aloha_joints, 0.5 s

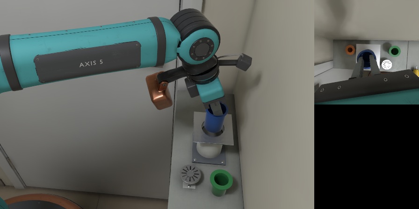R joints 14 -8 102 -4 67 -169, 630 -154 173, 31 -14 -94, -40 -91 0, 19. Camera 241 -509 739, 36 57 -74, 85 -53 0
[0.242, -0.138, 1.772, -0.066, 1.169, -2.952, 0.17]

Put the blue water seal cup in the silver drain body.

[0.243, -0.143, 1.820, -0.066, 1.111, -2.949, 0.20]
